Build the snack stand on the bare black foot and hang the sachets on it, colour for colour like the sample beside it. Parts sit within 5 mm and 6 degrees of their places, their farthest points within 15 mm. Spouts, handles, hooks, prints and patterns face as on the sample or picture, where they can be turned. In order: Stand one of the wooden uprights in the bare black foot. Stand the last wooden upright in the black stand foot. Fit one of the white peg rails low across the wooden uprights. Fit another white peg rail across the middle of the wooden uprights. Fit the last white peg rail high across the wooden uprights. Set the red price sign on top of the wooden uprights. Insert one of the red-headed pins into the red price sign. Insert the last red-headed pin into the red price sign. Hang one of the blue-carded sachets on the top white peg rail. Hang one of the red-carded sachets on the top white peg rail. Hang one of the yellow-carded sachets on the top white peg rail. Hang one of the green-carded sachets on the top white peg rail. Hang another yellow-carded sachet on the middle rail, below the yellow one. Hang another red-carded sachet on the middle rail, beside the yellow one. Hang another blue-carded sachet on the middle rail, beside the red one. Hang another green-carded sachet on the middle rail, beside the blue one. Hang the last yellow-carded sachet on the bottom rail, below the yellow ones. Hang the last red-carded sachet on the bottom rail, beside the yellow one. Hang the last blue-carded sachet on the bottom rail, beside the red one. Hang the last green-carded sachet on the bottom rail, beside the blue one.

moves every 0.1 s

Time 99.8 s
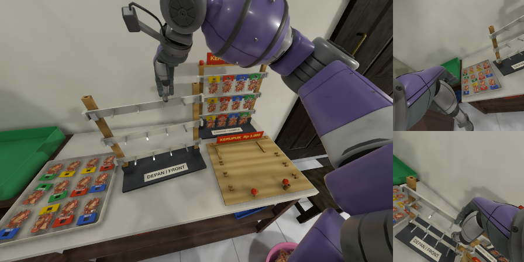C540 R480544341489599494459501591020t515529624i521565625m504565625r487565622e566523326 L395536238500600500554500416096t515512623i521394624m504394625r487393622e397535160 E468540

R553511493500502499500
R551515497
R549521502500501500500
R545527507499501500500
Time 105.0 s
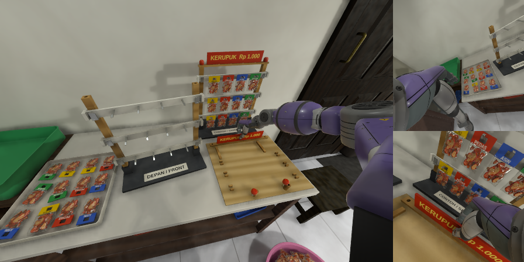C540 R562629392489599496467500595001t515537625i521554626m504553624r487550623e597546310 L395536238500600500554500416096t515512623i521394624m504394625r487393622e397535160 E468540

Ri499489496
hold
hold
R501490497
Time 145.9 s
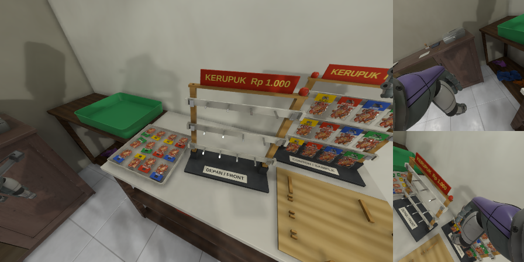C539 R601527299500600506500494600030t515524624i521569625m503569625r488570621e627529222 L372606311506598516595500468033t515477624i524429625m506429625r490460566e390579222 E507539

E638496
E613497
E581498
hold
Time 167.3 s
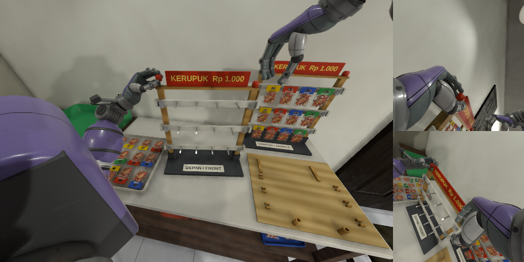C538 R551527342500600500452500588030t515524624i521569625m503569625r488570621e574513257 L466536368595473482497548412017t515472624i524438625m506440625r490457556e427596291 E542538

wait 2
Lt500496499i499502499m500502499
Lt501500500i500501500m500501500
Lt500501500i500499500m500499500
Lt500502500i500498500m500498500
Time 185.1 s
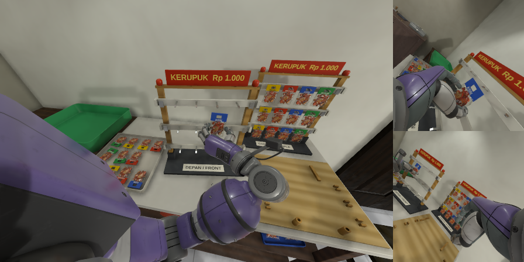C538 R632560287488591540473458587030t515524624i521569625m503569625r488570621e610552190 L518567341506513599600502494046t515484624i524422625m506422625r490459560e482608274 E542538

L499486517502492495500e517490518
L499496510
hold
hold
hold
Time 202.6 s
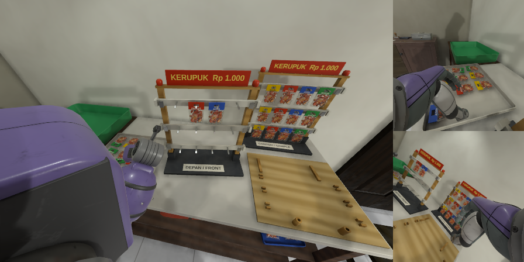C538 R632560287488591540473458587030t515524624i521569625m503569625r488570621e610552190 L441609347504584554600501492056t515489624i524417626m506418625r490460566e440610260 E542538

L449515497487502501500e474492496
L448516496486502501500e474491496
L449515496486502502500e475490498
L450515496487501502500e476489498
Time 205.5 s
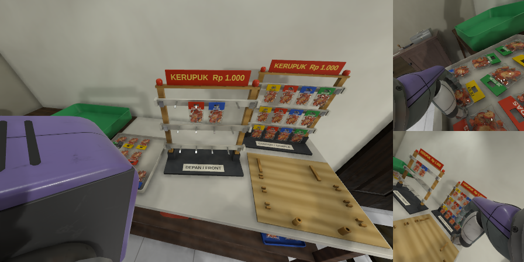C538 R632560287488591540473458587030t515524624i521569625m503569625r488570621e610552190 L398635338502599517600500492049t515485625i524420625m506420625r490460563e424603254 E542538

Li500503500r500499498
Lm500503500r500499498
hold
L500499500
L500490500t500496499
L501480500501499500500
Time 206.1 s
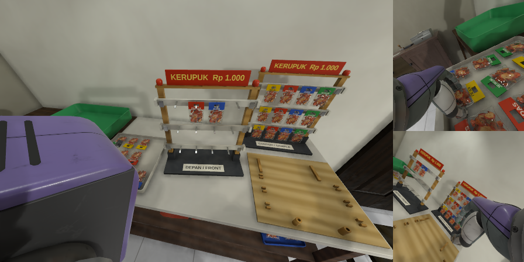C538 R632560287488591540473458587030t515524624i521569625m503569625r488570621e610552190 L398633338502599517600500493048t515485624i524421625m506422625r490459561e424603254 E542538

L509473501506499499500
L519470502511500499500
L528475503514500499500
L532484503516499499500e517507486
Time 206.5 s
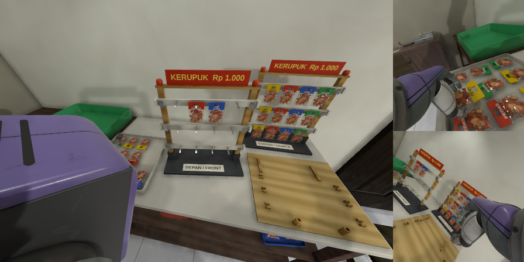C538 R632560287488591540473458587030t515524624i521569625m503569625r488570621e610552190 L407621340502594533600500493048t515484624i524421625m506422625r490459561e427605253 E542538

L535488503518499499500e516505482
L535490503519499499500e507501480
L536490503519500499500e498497481
L534491502518500499500e494495485
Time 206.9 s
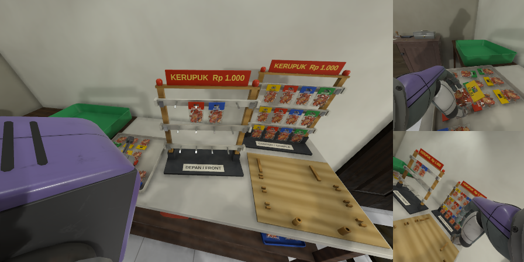C538 R632560287488591540473458587030t515524624i521569625m503569625r488570621e610552190 L422616342502582558600501494047t515484624i524422625m506422625r490459561e430606245 E542538

L534491502518500498500e493494488
L534491502518500498500e492495493
L535489502519500498500e492495497
L534488501518500499500e492496503
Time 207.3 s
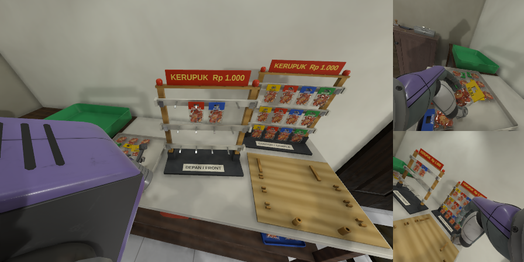C538 R632560287488591540473458587030t515524624i521569625m503569625r488570621e610552190 L436611344503563578600501495047t515484624i524422625m506422625r490459561e427604242 E542538

L534486499518499499500e492497508
L535483498519499498500e495500511
L534479497519500498500e505504508
L533477495518500499500e514508504
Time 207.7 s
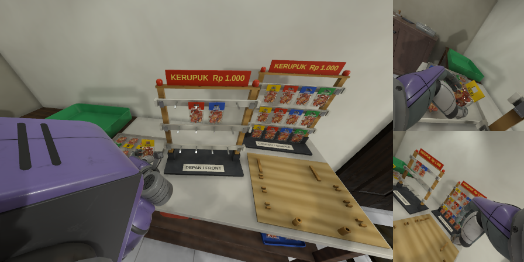C538 R632560287488591540473458587030t515524624i521569625m503569625r488570621e610552190 L451603343503540592600501496047t515484624i524422625m506422625r490459561e427604245 E542538

L532474494518500499500e515508508
L533469493519500499500e514508514
L533465493519500499500e515508519
L533463494519499499500e521509519
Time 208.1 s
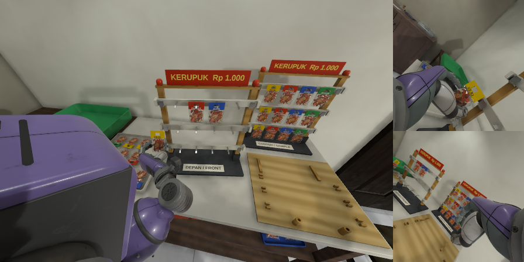C538 R632560287488591540473458587030t515524624i521569625m503569625r488570621e610552190 L465588341503513599600501497047t515484624i524422625m506422625r490459561e433607250 E542538

L531461497518499499500e526509520
L531461500517500499500e529509522
L529461504516500499500e529508525
L525464507514500499500
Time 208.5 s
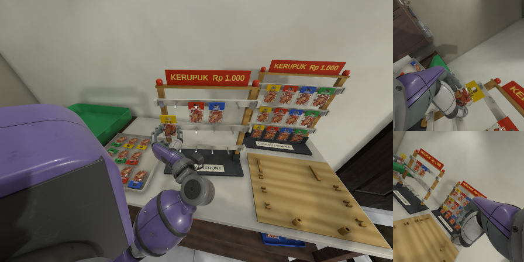C538 R632560287488591540473458587030t515524624i521569625m503569625r488570621e610552190 L478570342501489599600500498047t515484624i524422625m506422625r490459561e446611260 E542538

L516478512509500500500
L508490515505500500500
L502497511
hold
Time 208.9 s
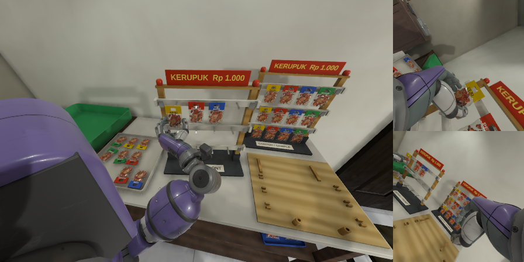C538 R632560287488591540473458587030t515524624i521569625m503569625r488570621e610552190 L481565346501483598600500499047t515484624i524422625m506422625r490459561e451612267 E542538

hold
hold
L502501506500499501500
L503501513500498501500
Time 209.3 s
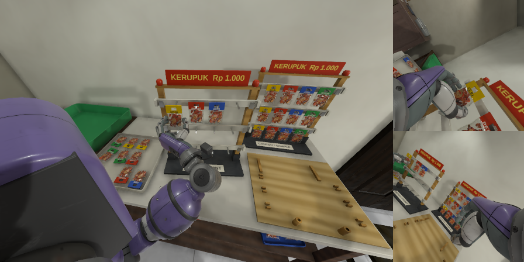C538 R632560287488591540473458587030t515524624i521569625m503569625r488570621e610552190 L482566348501483598600501500047t515484624i524422625m506422625r490459561e452612268 E542538

L503500515
L501499513500499500500
L501500512
L501500512
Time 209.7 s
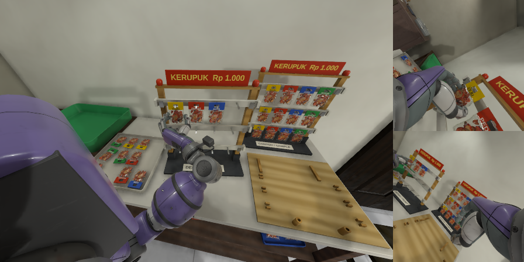C538 R632560287488591540473458587030t515524624i521569625m503569625r488570621e610552190 L482566354499482598600501501047t515484624i524422625m506422625r490459561e454611272 E542538

L500502511
L500503508
L500502504
L500501501
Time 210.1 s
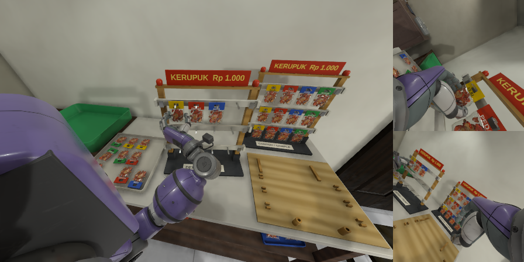C538 R632560287488591540473458587030t515524624i521569625m503569625r488570621e610552190 L482566356499482598600501501047t515484624i524422625m506422625r490459561e455611273 E542538

hold
L500500500
hold
L500501500
L499502500i500502500
Lt500499500i500501500m500501500
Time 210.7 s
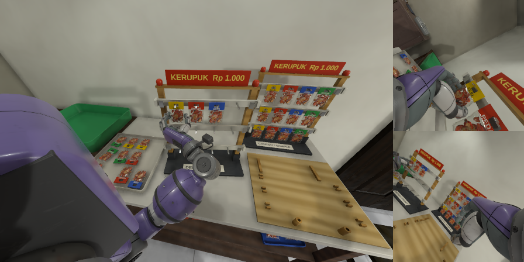C538 R632560287488591540473458587030t515524624i521569625m503569625r488570621e610552190 L482567356499483598600501501047t515484624i524422625m506422625r490459561e455611273 E542538

Lt500501500i500499500m500499500
Lt500502500i500498500m500498500
Lt500502500i500497500m500497500
Lt500503500i500497500m500497500
Lr500500501
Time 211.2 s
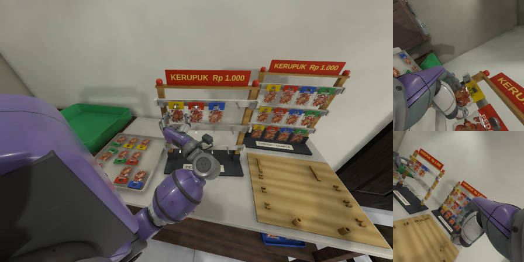C538 R632560287488591540473458587030t515524624i521569625m503569625r488570621e610552190 L482567357499483598600501501053t515487624i524419625m507419625r490459561e454611273 E542538

Lr500501503
L500500499t500501500r500501504
L500500492
L500499483r500500502e495501492
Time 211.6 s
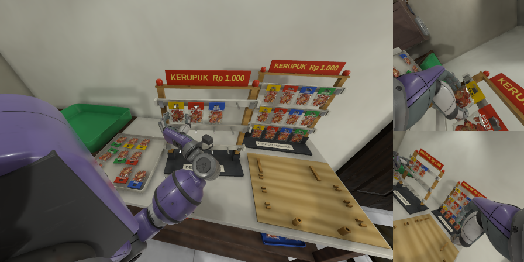C538 R632560287488591540473458587030t515524624i521569625m503569625r488570621e610552190 L482567355499483598600501501055t515488624i524418625m507418625r490460565e454611272 E542538

L499497473e493502487
L498496469r500500501e493502484
L499497473e492501489
L500498481e493500495
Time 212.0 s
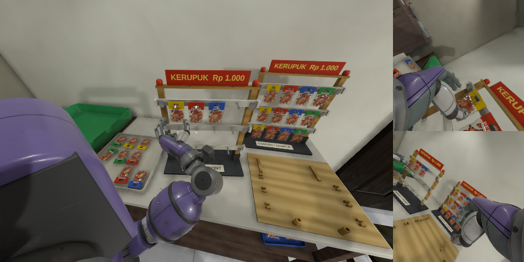C538 R632560287488591540473458587030t515524624i521569625m503569625r488570621e610552190 L482566344500483599600501501055t515488624i524418625m507418625r490460566e451612267 E542538

L500500490
L500500497
hold
hold
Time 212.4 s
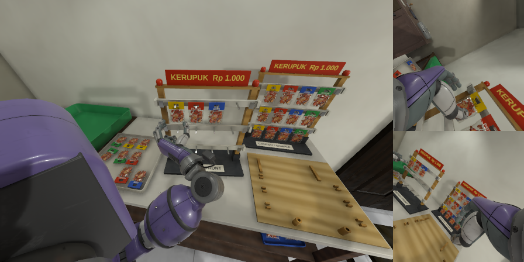C538 R632560287488591540473458587030t515524624i521569625m503569625r488570621e610552190 L482565341499483598600501501055t515488624i524418625m507418625r490460566e450612266 E542538

B499502501
B496506505
B492512510
B487519515
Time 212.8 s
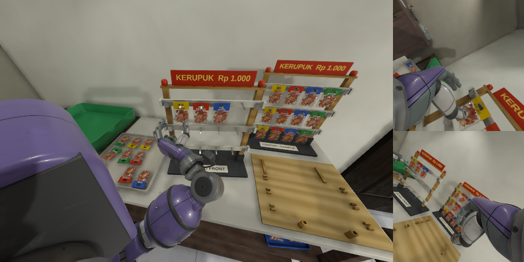C538 R632560287488591540473458587030t515524624i521569625m503569625r488570621e611552189 L482565341499483598600501501055t515488624i524418625m507418625r490460566e451612266 E542538

B484525519
B481529522
B478532525
B476534527
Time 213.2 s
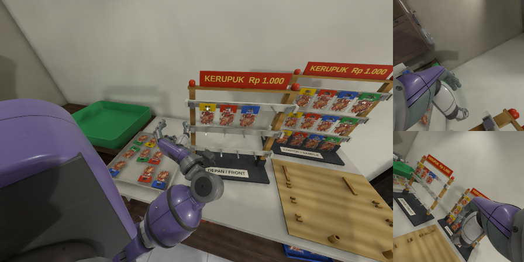C538 R632560287488591540473458587030t515524624i521569625m503569625r488570621e612552188 L482565341499483598600501501055t515488624i524418625m507418625r490460566e453612266 E542538

B476535528
B477533527
B479531526
B481528522
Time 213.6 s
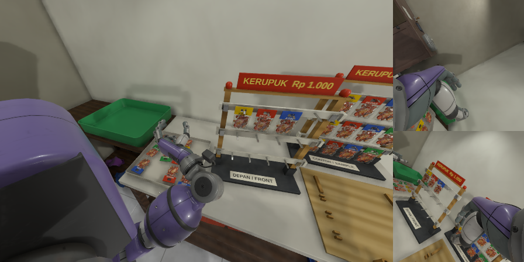C538 R632560287488591540473458587030t515524624i521569625m503569625r488570621e612552188 L482565341499483598600501501055t515488624i524418625m507418625r490460566e453612266 E542538

B484524519
B487519515
B491513511
B496506505
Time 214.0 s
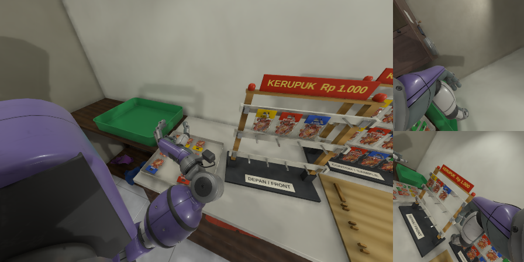C538 R632560287488591540473458587030t515524624i521569625m503569625r488570621e611552189 L482566341499483598600501501055t515488624i524418625m507418625r490460566e452612266 E542538

hold
hold
hold
hold
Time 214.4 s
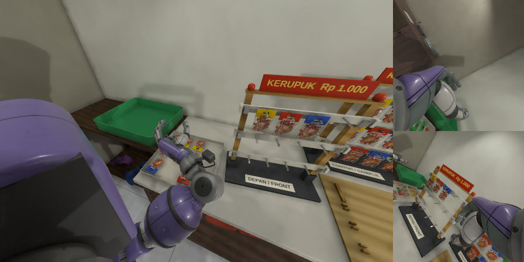C538 R632560287488591540473458587030t515524624i521569625m503569625r488570621e610552190 L482565341499483598600501501055t515488624i524418625m507418625r490460566e450612266 E542538

hold
E490501
E469505
E451508
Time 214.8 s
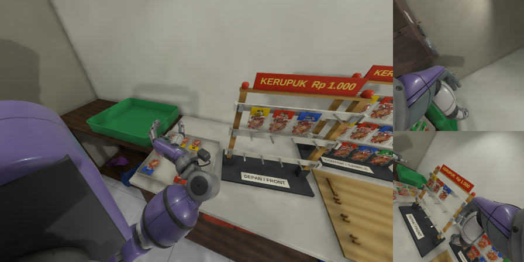C539 R628560296485591540468458585030t515524624i521569625m503569625r488570621e613551197 L475565340493483598600501507055t515488624i524418625m507418625r490460566e448611263 E538539

E448508
E464506
hold
hold
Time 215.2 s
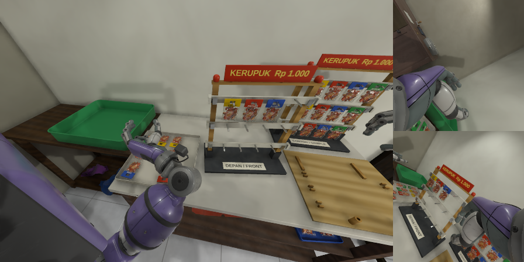C540 R617559314480591537455458579030t515524624i521569625m503569625r488570621e616551214 L458565334478483596597501522055t515488624i524418625m507418625r490460566e444611255 E529540

hold
hold
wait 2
L499507502493501499500
L498515505485501498500
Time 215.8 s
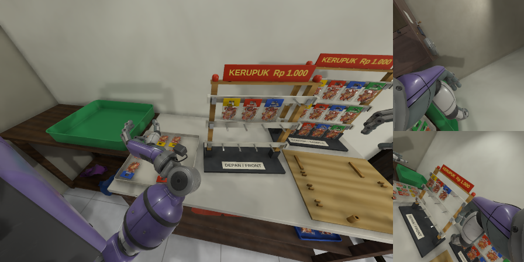C540 R616559315480591537455458579030t515524624i521569625m503569625r488570621e616551215 L458566335478486597597501522055t515488624i524418625m507418625r490460566e444611254 E529540

L496523509477502497500
L494530512470502496500
L494533514467502496500e515501505
L494534515466503496500e516500513
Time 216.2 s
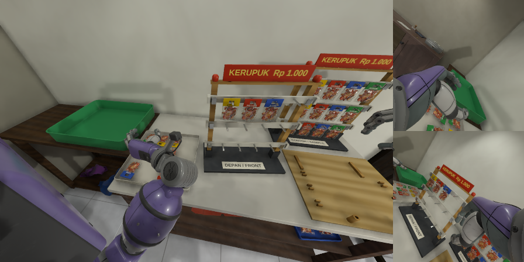C540 R616559315480591537455458579030t515524624i521569625m503569625r488570621e616551215 L456580339481527594598504519055t515488624i524418625m507418625r490460566e450612254 E529540

L494535516465503495500e518499518
L494535516465502495500e519498524
L494535516466502496500e516496528
L493537517465503496500e513494532
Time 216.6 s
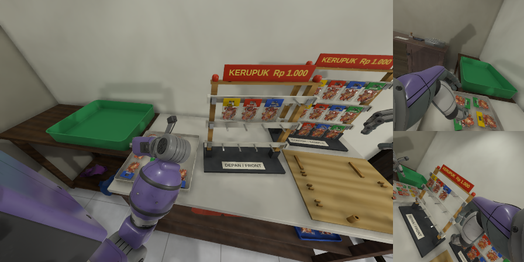C540 R616559315480591537455458579030t515524624i521569625m503569625r488570621e616551215 L453596345488570570599504513055t515488624i524418625m507418625r490460566e457611263 E529540

L492537519464503495500e518491533
L492537519465503495500e528488532
L494536518467502496500e531486530
L495534516469502497500e526483531
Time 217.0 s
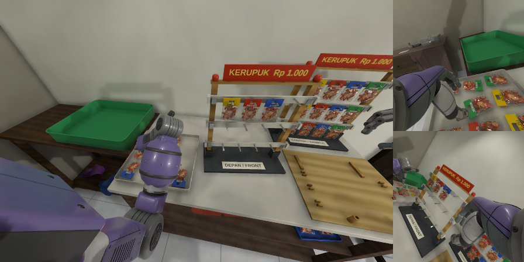C540 R616559315480591537455458579030t515524624i521569625m503569625r488570621e616551215 L450613351496596526600502508055t515488624i524418625m507418625r490460566e467606276 E529540

L496527513476502497500e517484526
L497517508485502498500e508489518
L498508504492501499500e503495509
hold
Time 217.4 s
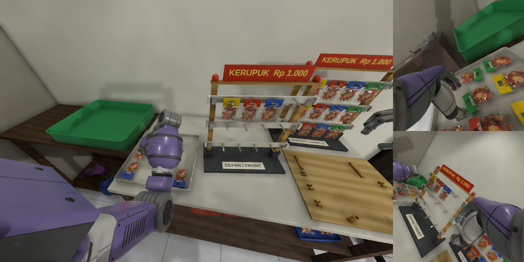C540 R616560315480591537455458579030t515524624i521569625m503569625r488570621e616551215 L449622354501600499600499505055t515488624i524418625m507418625r490460566e471601285 E529540

hold
hold
L499504507
L499509514
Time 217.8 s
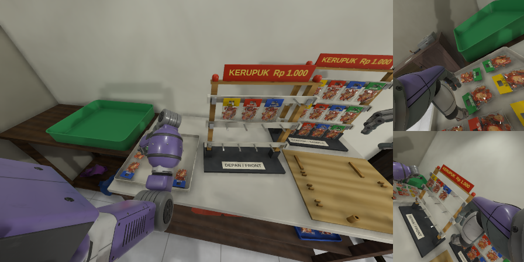C540 R616559315480591537455458579030t515524624i521569625m503569625r488570621e616551215 L449623355501600500600499505055t515488624i524418625m507418625r490460566e471601286 E529540

L499513521501500501500
L499516524
L499519520
L499519513
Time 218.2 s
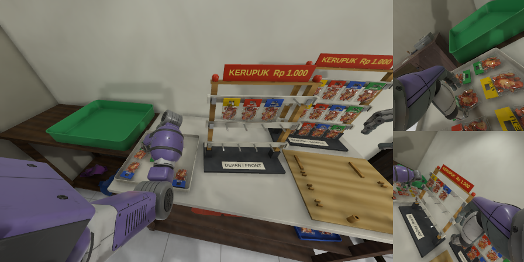C540 R616559315480591537455458579030t515524624i521569625m503569625r488570621e616551215 L449629364500600500600500505055t515488624i524418625m507418625r490460566e471597291 E529540

L500516506
L500511502
L500506500
hold
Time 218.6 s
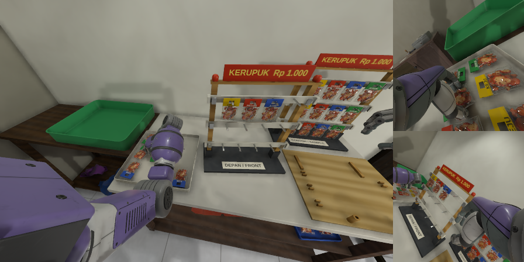C540 R616559315480591537455458579030t515524624i521569625m503569625r488570621e616551215 L448635366500600500600500505055t515488624i524418625m507418625r490460566e471597292 E529540

hold
Lt500497500i500503500m500503500
Lt500495500i500505500m500505500
Lt500495500i500505500m500505500
Lt500498500i500501500m500501500
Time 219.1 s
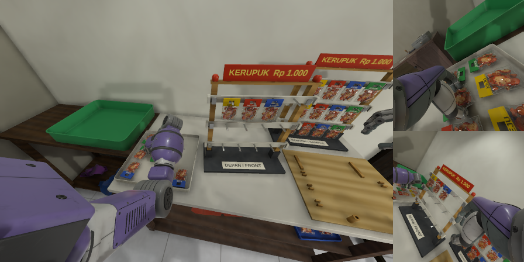C540 R616559315480591537455458579030t515524624i521569625m503569625r488570621e616551215 L448635366500600500600500505050t515487624i524421625m507421626r490460566e471597292 E529540

Lt500495500r500500498
Lt500494500i500501500m500501500r500500497
Li500502500m500502499
Li499503500m500503499r500500497
Lr500499498
L500498500r500499498
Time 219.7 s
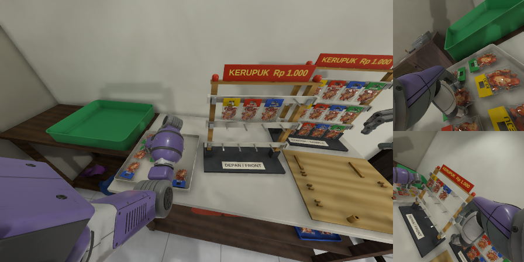C540 R616559315480591537455458579030t515524624i521569625m503569625r488570621e616551215 L448635366500600500600500505048t515485624i523421625m507421625r490459562e471597292 E529540

L500489500500499500500
L501479498500500502500
L507472487500507508500
L514472475499515515500
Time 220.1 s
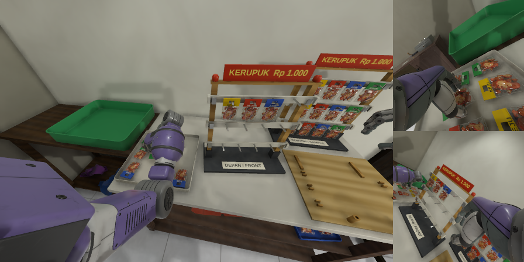C540 R616559315480591537455458579030t515524624i521569625m503569625r488570621e617551215 L449627363495600501600505501048t515484624i523421625m507421625r490459561e472598290 E529540

L520479468499521521500
L524486465499524524500
L529490466499524525500
L535490468499525526500e487515465
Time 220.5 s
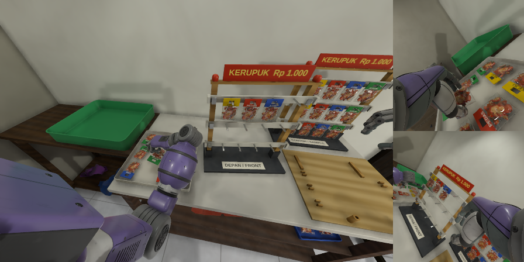C540 R616559315479591537455458579030t515524624i521569625m503569625r488570621e616551215 L458619350464593506588536470048t515484624i523422625m507422625r490459561e469607274 E529540

L541488473499525526500e489510474
L545487478499524525500e494505482
L550484482499524524500e499502488
L552482484499523523500e503501494
